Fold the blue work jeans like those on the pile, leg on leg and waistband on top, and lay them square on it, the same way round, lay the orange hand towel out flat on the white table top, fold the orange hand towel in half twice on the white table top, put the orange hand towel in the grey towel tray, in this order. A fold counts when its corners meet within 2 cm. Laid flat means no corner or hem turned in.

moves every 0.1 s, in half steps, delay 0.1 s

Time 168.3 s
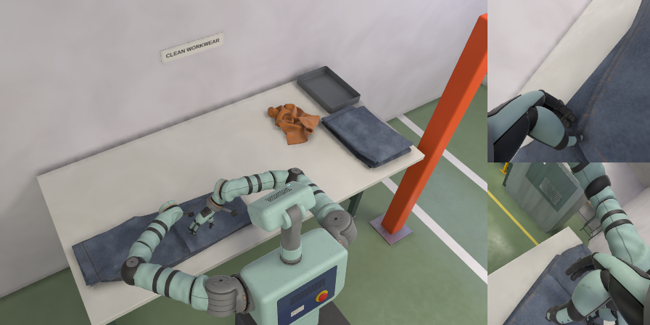C548 R466862480493600496416492447057t513505604i518575606m504574605e555830521 L431883508500600500538500407015t513475605i518448605m504448605e418825416

Lt499498499
hold
L501496499t500501499i500498500m500498500
R494498497 L501488499500504500500t500502500
R485496495 L500478500500510500500t500504500i500496500m500496500
R475496493 L499470499500516500500t500506500i500494500m500494500
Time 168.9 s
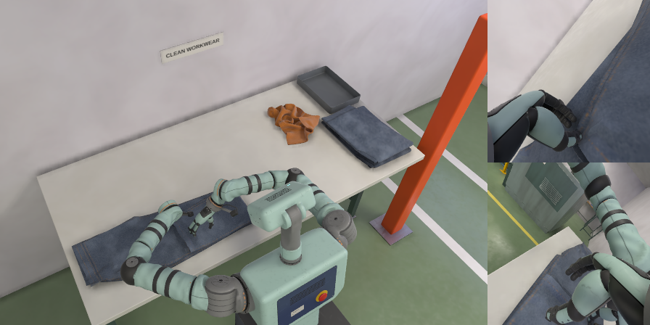C548 R465862480493600495416492447057t513505604i518575606m504574605e555830521 L430882508500600500537500407015t512475604i518447605m504447605e418825416

R469498490 L496464498500522500500t501503500i500496500m500497500
R469498490 L494466497500528500500t501506500i500494500m500494500
R473496492 L493470495499530501500t501503500i500497500m500497500
R478496493 L493474495499532501500t500505500i500495500m500495500
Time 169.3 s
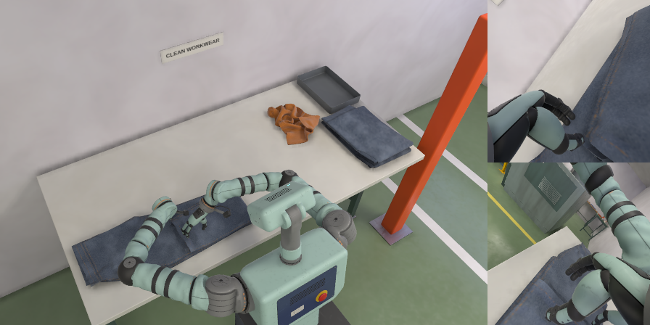C548 R458862479493600495416492447057t513505604i518575606m504574605e548830518 L429876508500600500520500402025t513479604i518442605m504442605e417821413

R480498493 L495476494499532501500i500497500
R480498493 L493478493499532501500t500504500i500496500m500496500
R482496495 L492478491497532500500
R483496494 L492480491497532500500t500504500i500497500m500497500
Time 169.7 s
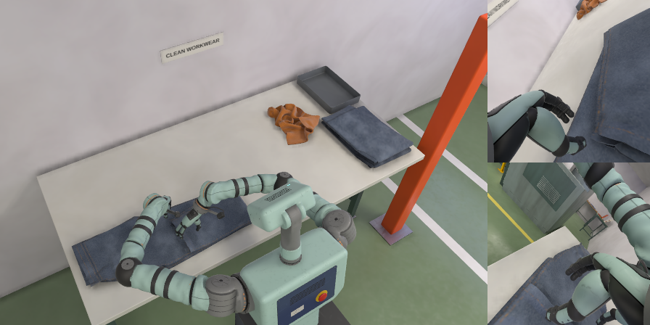C548 R453862477493600495416492447057t513505604i518575606m504574605e544829514 L427871507499600499496499400035t513484604i518437605m504437605e416819411

R485498495 L490482492499532501500m500497500
R486498494 L490484492497532503500t500503500i500497500
R487498495 L489484491497532503500t500503500m500498500
R489498497 L491484490497532500500i500497500m500498500
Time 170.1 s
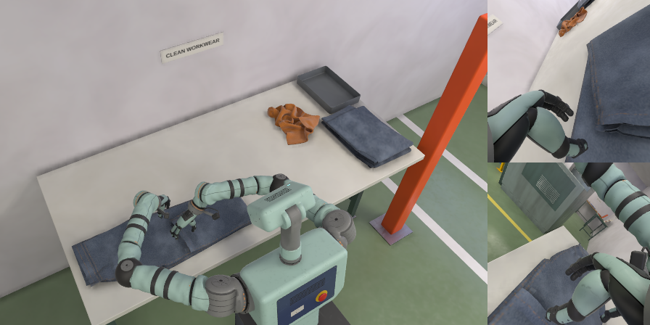C548 R449862476493600495416492447057t513505604i518575606m504574605e540829512 L424867505498600497471497404042t512488604i518434605m504433605e416819412

R489496497 L491484490497532500500t500502500m500498500
R490496495 L488486490497532503500t500503500i500497500m500497500
R492498494 L486488488497532503500
R494498497 L486490488499532501500t500503500i500497500m500497500
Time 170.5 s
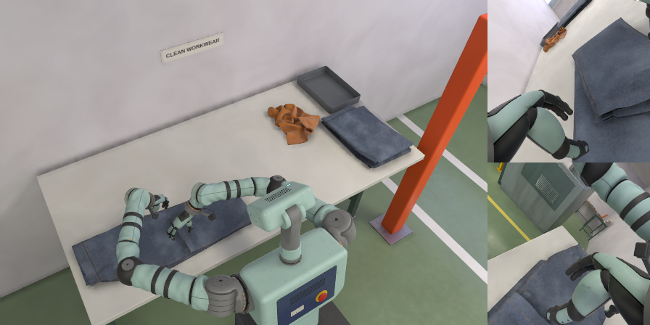C548 R445862475493600495416492447057t513505604i518575606m504574605e537829509 L421865503496600496448495415047t512490604i518431605m504431605e417820414

R496498498 L486490488499530501500
R496500498 L488490487496530501500t500503500i500498500m500497500
R497498497 L487492485496530501500m500498500
R500498497 L486496488499528501500t500502500i500498500m500498500
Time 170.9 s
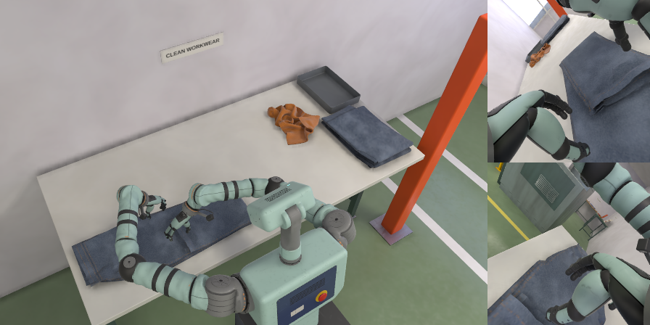C548 R443863475493600495416492447057t513505604i518575606m504574605e536829508 L417863500495600496429493430053t512493604i518428605m504428605e418820417

R501498499 L488496490499524501500
L492494491497518503500t501502500i500498500m500499500
L497494494499512501500m500499500
L502496496500506500500
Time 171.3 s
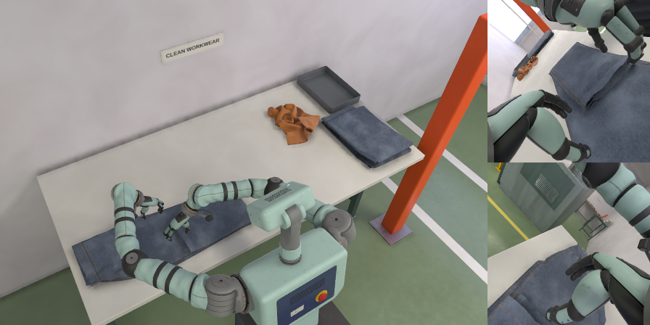C548 R443863475493600496416492447057t513505604i518575606m504574605e535829507 L414863498493600496417492445056t512495604i518426605m503426605e419820421

hold
hold
B500501500
B501505500
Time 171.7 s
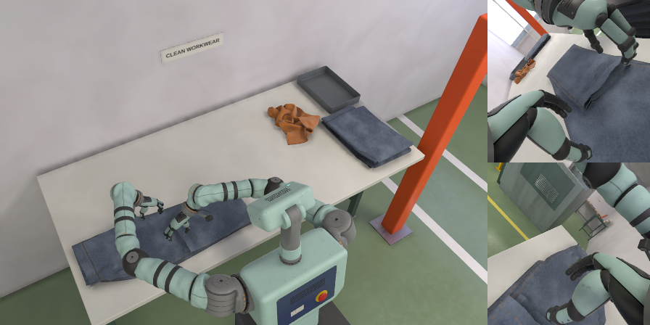C548 R443863475493600496416492447057t513505604i518575606m504574605e535829507 L414863498493600496416492447058t513496604i518425605m503426605e419820421

R501498499 B503514500
B506524500
L493502495500500500500 B508533500
B509541500
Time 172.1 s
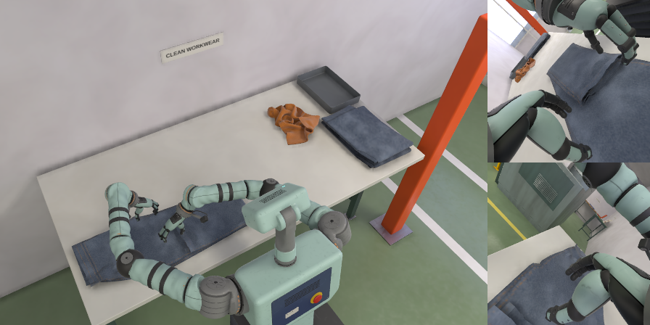C548 R436863473492600495416491447057t513505604i518575606m504574605e529829505 L407862495493600495416491447058t513496604i518425605m503426605e414820419

B511549500
B512555500
B513559500
B514563500
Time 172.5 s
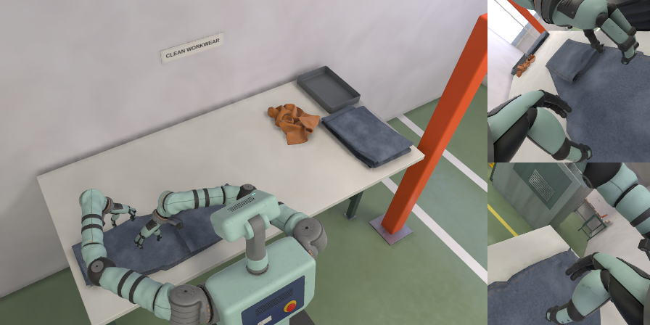C548 R414863464493600495416491447057t513505604i518575606m504574605e509829498 L384863487493600495416491447058t513496604i518425605m503426605e393820412

B515564500
B515564500
L504496499 B514562500
B513559500
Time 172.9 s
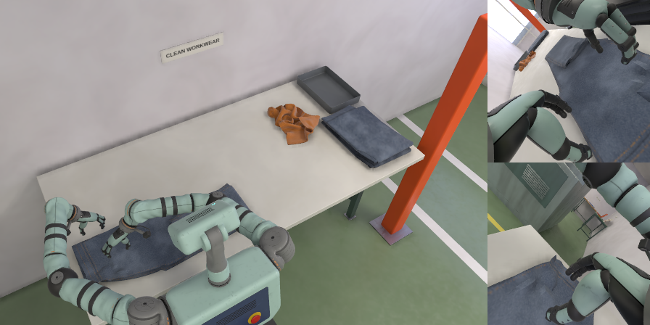C548 R385863454493600496416492447057t513505604i518575606m504574605e481829488 L356863477493600495416492447058t513496604i518425605m503426605e366820402

B512554500
B511548500
B510541500
B508533500
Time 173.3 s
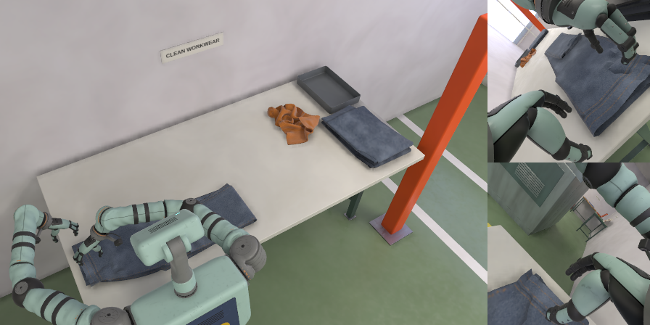C548 R363863446493600496416492447057t513505604i518575606m504574605e458829480 L334863469493600496416492447058t513496604i518425605m503426605e342820393

B505524500
B503514500
hold
hold
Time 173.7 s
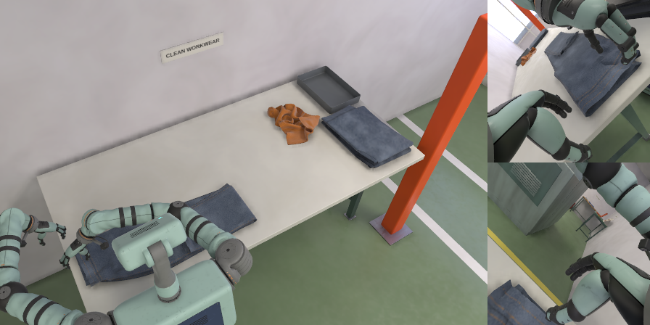C548 R354863443493600496416492447057t513505604i518575606m504574605e448829476 L325863466493600496416492447058t513496604i518425605m503426605e331820390

hold
hold
hold
R503498492 L503498497
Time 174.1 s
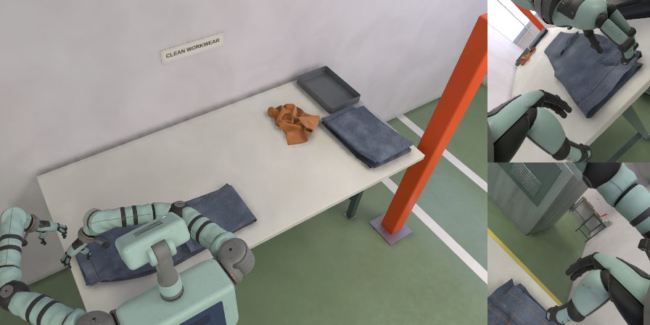C548 R355863444493600495416491447057t513505604i518575606m504574605e447829476 L326863466493600495416491447058t513496604i518425605m503426605e331820390

R509496486 L510496499501500499500
R514496482 L517496498
R514498477499500501500 L519498497503500497500
R514502471 L520500498502500496500
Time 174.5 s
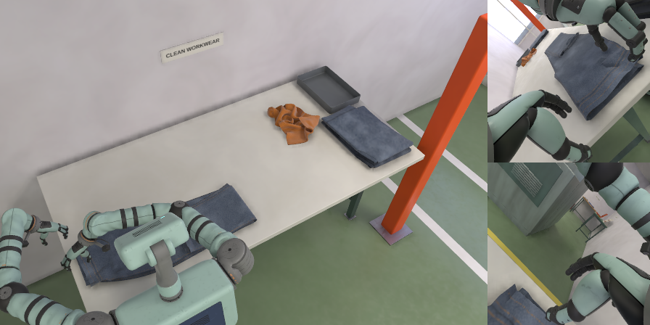C548 R356863440493600496416491447057t513505604i518575606m504574605e448829476 L328863466494600496416493447058t513496604i518425605m503426605e331821389

R514504465500500503500 L520502498502500496500
R514504468 L521504500503500494500
R516506470499500501500 L521502500503500494500
R514508471497500503500 L521502500504500496500
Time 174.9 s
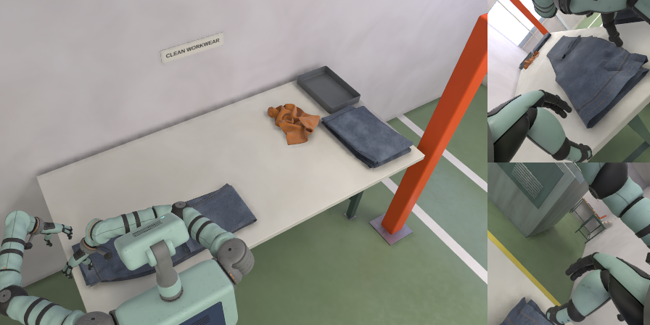C548 R359865434491599495416490447057t513505604i518575606m504574605e449830477 L331864466498600498415497447058t513496604i518425605m503426605e331822387

R514508474 L520504498504500496500
R513510475499500501500 L518504499502502496500
R511512476499500501500 L520504501502500496500
R511512479499500501500 L520506501503500494500
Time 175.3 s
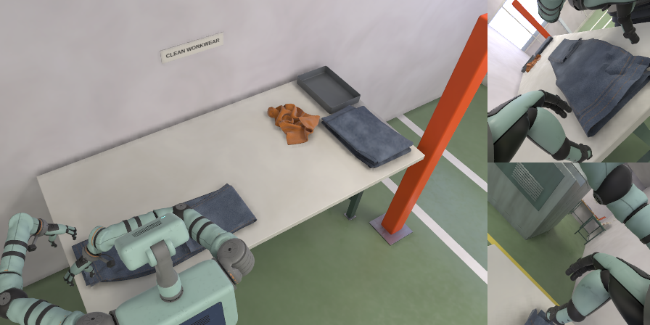C548 R361867428490599494416488448057t513505604i518575606m504574605e449833477 L335866467501600500415501447058t513496604i518425605m503426605e330824386

R509512483499500501500 L517506501503500494500
R509512486 L517506501502500496500
R508514488 L518504502503500497500
R508520490 L518506502503500497500
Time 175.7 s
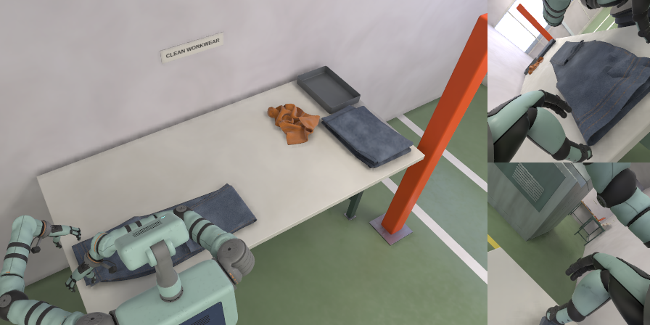C548 R362871424489599493416487448057t513505604i518575606m504574605e450836476 L339868467504600502415505447058t513496604i518425605m503426605e330826385

R508526490 L517508504
R506530492 L517508504501500499500
R506530492 L517508504503500497500
R505528493 L515508502
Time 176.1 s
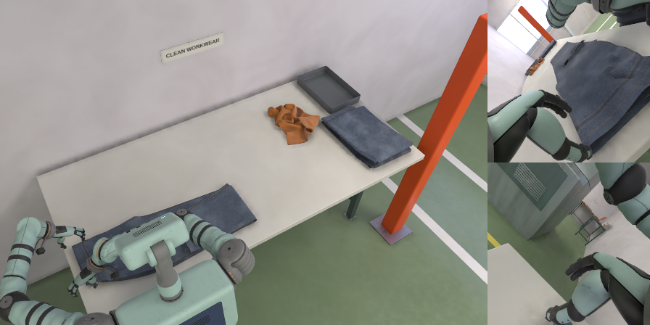C548 R363878422489599493416487448057t513505604i518575606m504574605e450840475 L342870468506600504415507447058t513496604i518425605m503426605e331829385

R504524496 L511510501500500497500
R500516503500500503500 L507514499
R494510511 L506516500
R488504519500500500500 L503514500
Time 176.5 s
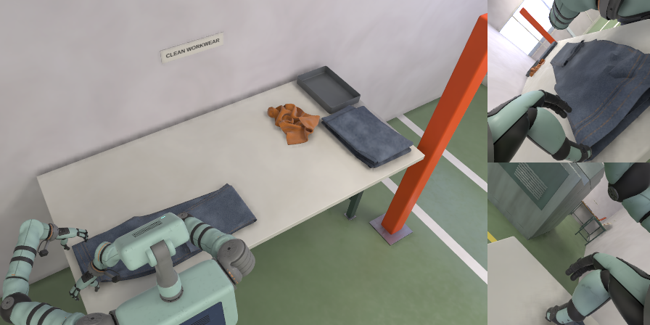C548 R363883422488599493416486448057t513505604i518575606m504574605e451843474 L344874469508600504416509447058t513496604i518425605m503426605e331831385

R485500522 L501510499
R485498519 L503504497
R489496515 L503502497
R491496511
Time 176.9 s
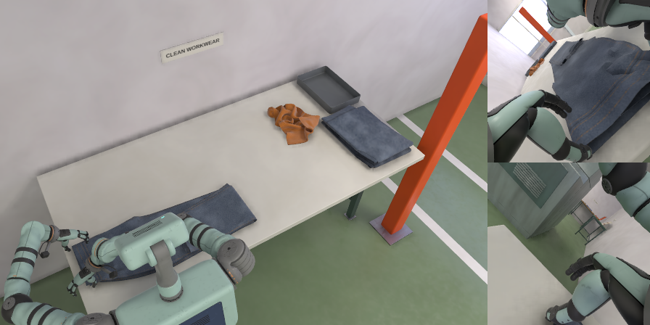C548 R359884427489599493416486448057t513505604i518575606m504574605e450843473 L344877469508600505416509447058t513496604i518425605m503426605e332833385

R494496508
L503496500
Rt499499500
hold
hold
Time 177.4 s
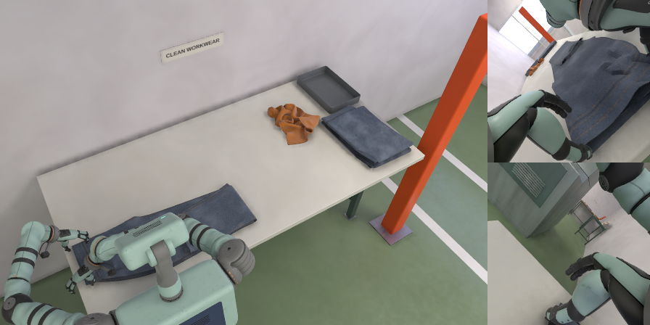C548 R358884429488599493416486448058t513504604i518575606m504574605e449843472 L344877469508600504416509447058t513496604i518425605m503426605e332833385

L504500499
L504502499
L501506499
Rt499500500 L501510499
L503512500
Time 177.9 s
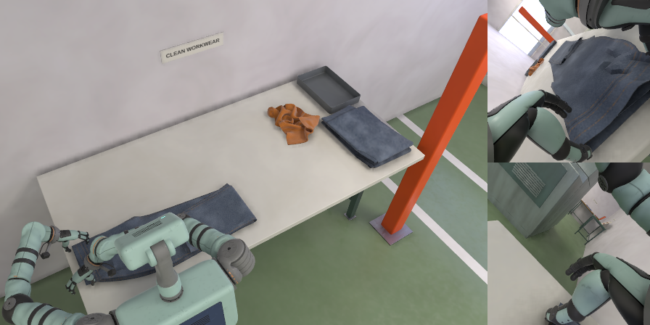C548 R358884429488599493416486448058t513504604i518575606m504574605e449843472 L344878469508600504416509447058t513496604i518425605m503426605e332833385

L503514500
L503516497
L503516497
L503512500
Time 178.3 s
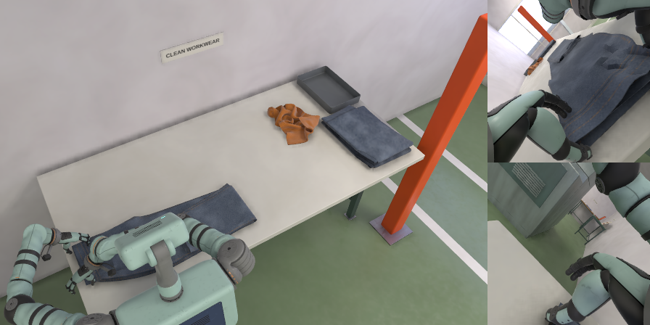C548 R358884429488599493416486448058t513504604i518575606m504574605e449843472 L344882469508600504416509447058t513496604i518425605m503426605e333836385

L503510500
L504508499
L503504497
hold
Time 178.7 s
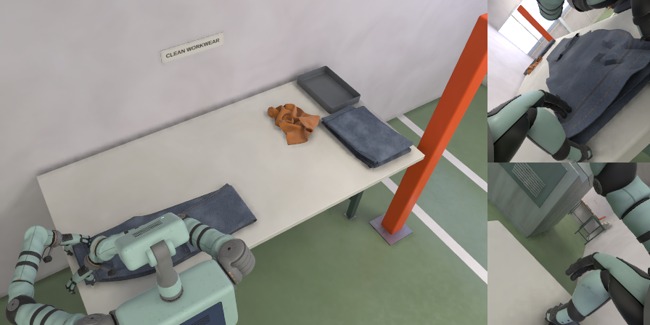C548 R358884428488599493416486448058t513504604i518575606m504574605e449843472 L344885469508600505416509447058t513496604i518425605m503426605e333837386

L501504499t500499501
Li500500501
Rt499501500
hold
L501500499m500499501
L503492497
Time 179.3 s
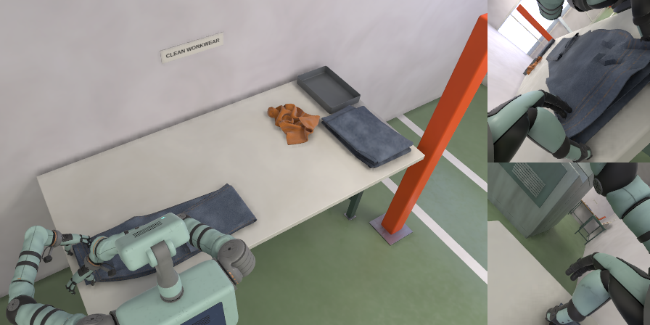C548 R358884428488599493416486448057t512504604i518575606m504574605e449843472 L344884469507600505416509447058t513496605i518426606m503425605e333837386

L504480496
L506470495i500500499
L509472492
L510478488t500501500m500501500
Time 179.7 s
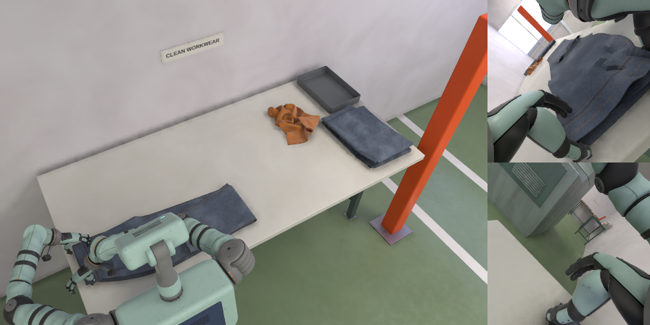C548 R358884429489599493416486448057t512504604i518575606m504574605e449843472 L344881468507600505416509447058t513495605i518426605m503424606e332835385

L514486479m500501499e492490483
L515494472
Rt500500501 L520496466
L523496460
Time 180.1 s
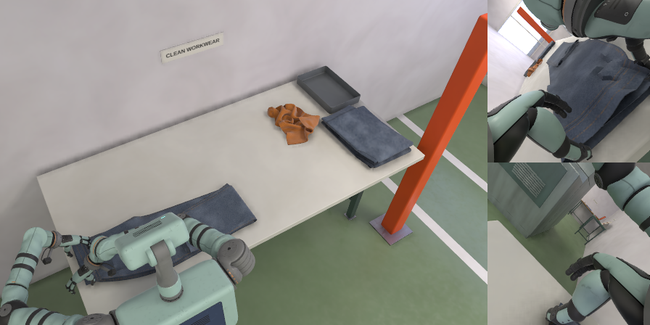C548 R358884429488599493416486448057t512504604i518575606m504574605e449843472 L347879463507600505416509447058t513496605i518426605m503425605e330833380

L523496457
L522496459
Rt499500499 L520496466
L517498471
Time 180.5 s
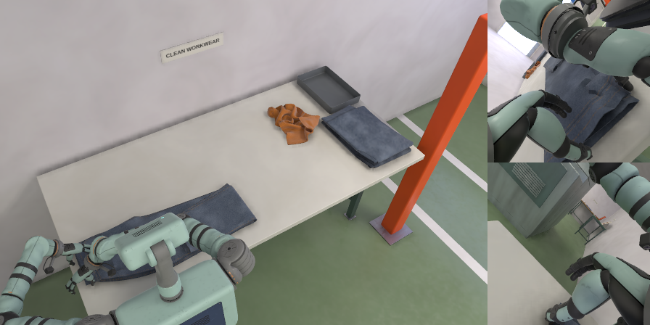C548 R358884428488599493416486448058t513504605i518575606m504574605e449843472 L352878454507600505416509447058t513496605i518426605m503425605e328832370

L511502482
L506508492
L504520496
L503528500
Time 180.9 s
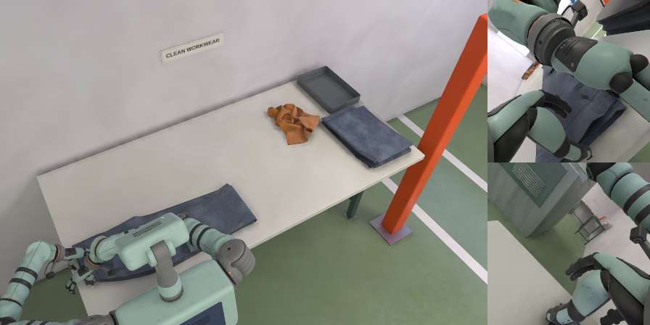C548 R358884429488599493416486448058t512504604i518575606m504574605e449843472 L353880451507600505416509447058t513496605i518426605m503425605e328833366

L495520510
Rt500499500 L489508521
L486502526
L484500530
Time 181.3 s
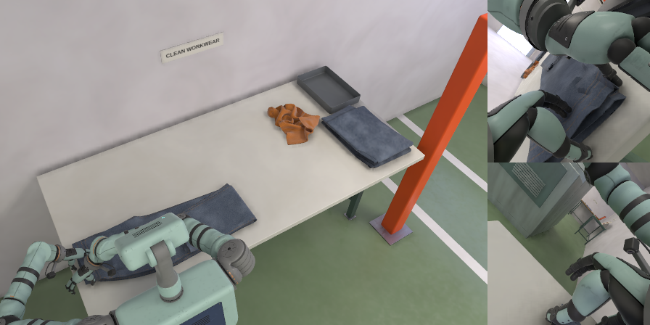C548 R358884428488599493416486448058t512504604i518575606m504574605e449843472 L352884454508600504416509447059t513496605i518425605m504425605e329836369

Rt501500500 L483500532501500501500i500500501
L483500532m500500501
L482500530t498499499
L483502529m499501501
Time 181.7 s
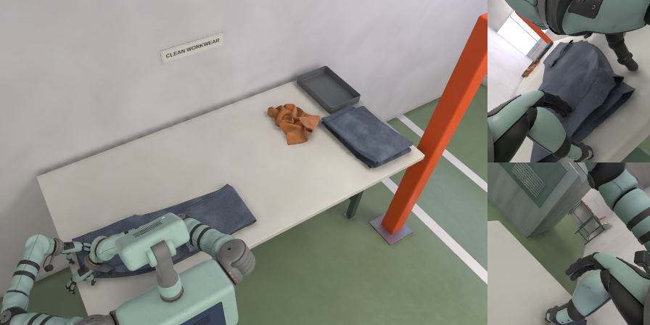C548 R358884428488599493416486448058t513504604i518575606m504574605e449843472 L347884461508600505415509447060t514497605i518425606m504424605e330837376

L484502530m499502500
L484500530
L486500526
L488500522i500501499m499503500
